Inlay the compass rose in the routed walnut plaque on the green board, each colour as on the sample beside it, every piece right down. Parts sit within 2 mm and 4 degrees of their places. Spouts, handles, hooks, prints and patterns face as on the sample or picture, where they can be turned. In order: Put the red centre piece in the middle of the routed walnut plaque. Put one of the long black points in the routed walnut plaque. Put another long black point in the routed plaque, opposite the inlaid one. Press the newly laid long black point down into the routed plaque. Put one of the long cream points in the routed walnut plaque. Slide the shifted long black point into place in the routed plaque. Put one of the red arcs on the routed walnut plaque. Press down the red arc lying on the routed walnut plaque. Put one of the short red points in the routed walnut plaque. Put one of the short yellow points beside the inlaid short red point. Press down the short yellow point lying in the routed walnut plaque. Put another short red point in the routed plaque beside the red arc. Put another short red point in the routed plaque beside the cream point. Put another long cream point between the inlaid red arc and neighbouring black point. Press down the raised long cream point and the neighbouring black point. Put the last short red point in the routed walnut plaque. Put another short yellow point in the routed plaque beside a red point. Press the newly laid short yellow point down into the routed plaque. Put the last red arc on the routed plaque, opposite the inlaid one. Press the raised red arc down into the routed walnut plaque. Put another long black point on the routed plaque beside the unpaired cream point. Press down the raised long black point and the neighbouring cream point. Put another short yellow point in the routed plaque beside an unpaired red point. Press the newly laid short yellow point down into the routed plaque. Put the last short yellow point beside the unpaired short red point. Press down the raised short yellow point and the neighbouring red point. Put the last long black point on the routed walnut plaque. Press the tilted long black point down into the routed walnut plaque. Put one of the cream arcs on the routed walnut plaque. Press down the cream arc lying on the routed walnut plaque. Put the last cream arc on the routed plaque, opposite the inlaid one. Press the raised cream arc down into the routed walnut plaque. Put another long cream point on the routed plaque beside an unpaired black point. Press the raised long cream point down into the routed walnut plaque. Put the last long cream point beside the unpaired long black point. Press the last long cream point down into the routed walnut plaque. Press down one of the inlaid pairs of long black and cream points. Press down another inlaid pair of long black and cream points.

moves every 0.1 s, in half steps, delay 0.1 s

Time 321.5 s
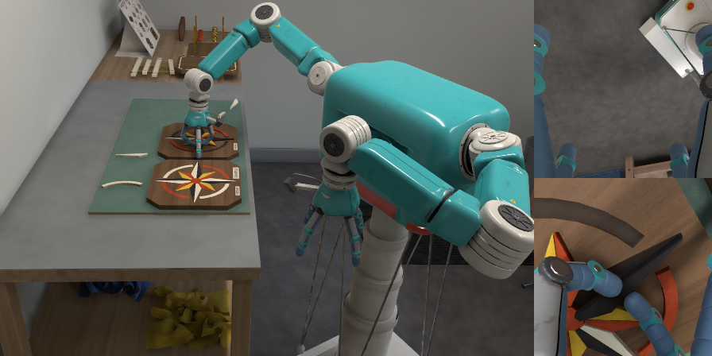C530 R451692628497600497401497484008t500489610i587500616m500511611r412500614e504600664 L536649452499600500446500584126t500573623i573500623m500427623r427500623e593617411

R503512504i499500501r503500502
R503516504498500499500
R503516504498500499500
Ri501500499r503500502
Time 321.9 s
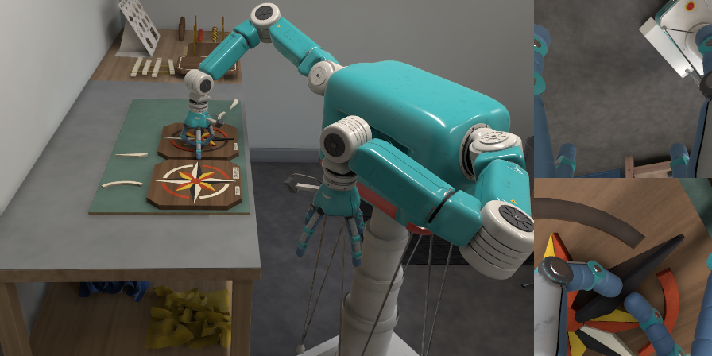C530 R451692628496600499401496484008t500490610i587500616m500511611r411500614e504600664 L536649451499600500446500584126t500573623i573500623m500427623r427500623e593617411

hold
hold
Rt500501500m500498499r502500501
Rt500500501i499500501m500499500r500500501
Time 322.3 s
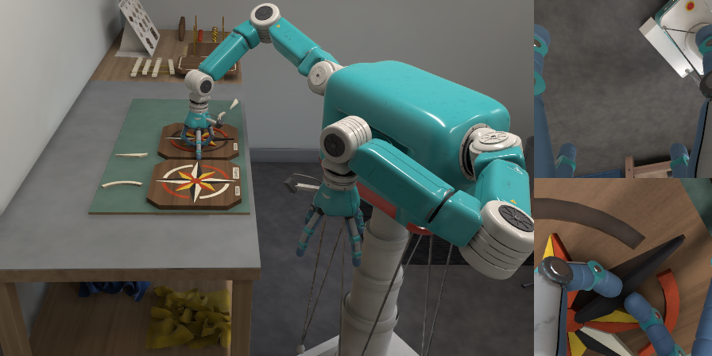C530 R451692628496600499401496484008t500490610i588500615m500511611r411500613e504601664 L536649451499600500446500584126t500573623i573500623m500427623r427500623e593617411

Rt500498500m500502500
Rr502500501
Rr502500501
hold
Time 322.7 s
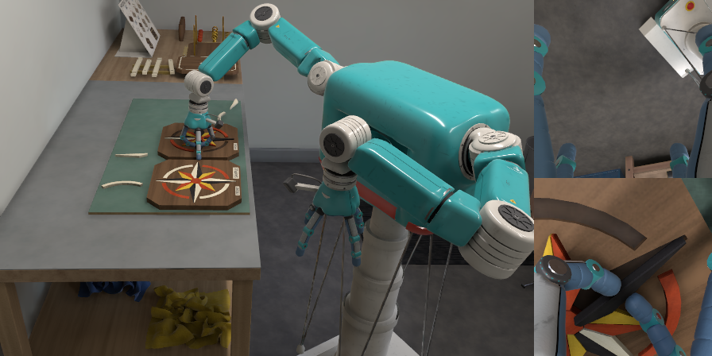C530 R451693628496600499401496484011t500488610i588500615m500513611r406500610e503601664 L536649452499600500446500584126t500573623i573500623m500427623r427500623e593617411

Rr504500503
Ri497500502r505500504
Rr506500504
Ri497500502r507500505
hold
R504490502t500491500i499500500m500509500r508500506
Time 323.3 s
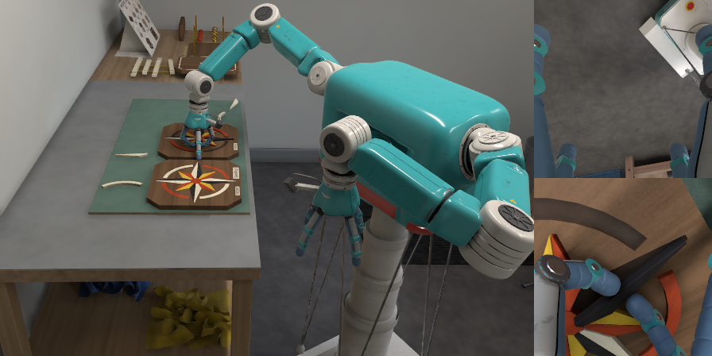C530 R451693628496600498401496484012t500488610i588500615m500513611r406500609e503601664 L536649452499600500446500584126t500573623i573500623m500427623r427500623e593617411

R507462504t500483502i503500497m500517500r503500503
R507454504t500480506i507500495m500524509r502500503
R507470504t500478512i508500494m500523512r496500497
R507492504i506500495r495500496
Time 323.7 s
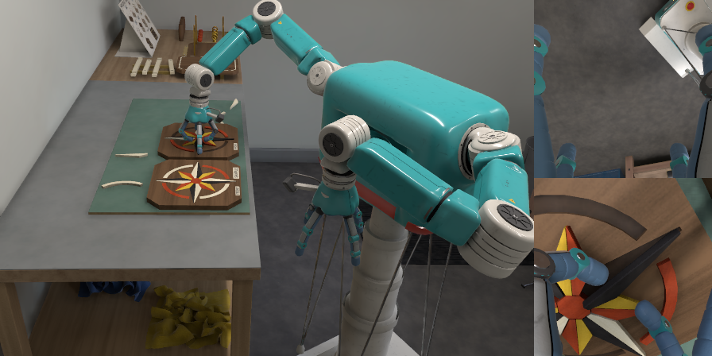C530 R452687629497600497401497484040t500473612i590500614m500526613r409500613e506596664 L536649452500600500446500584126t500573623i573500623m500427623r427500623e593617411

R507498508501500498500
R508498511t500497502i502500498
R510496512500500496500m500501501
R512498513500500496500r499500499
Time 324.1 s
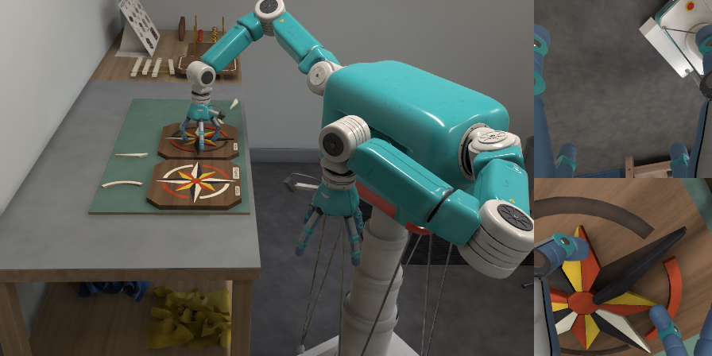C530 R454686630498600498401497484070t500458623i595500609m500542623r405500609e507595664 L536649452500600500446500584126t500573623i573500623m500427623r427500623e593617411

R510498516502500496500t500499500
R510496516502500496500
R510496516502500496500
R510494516502500496500
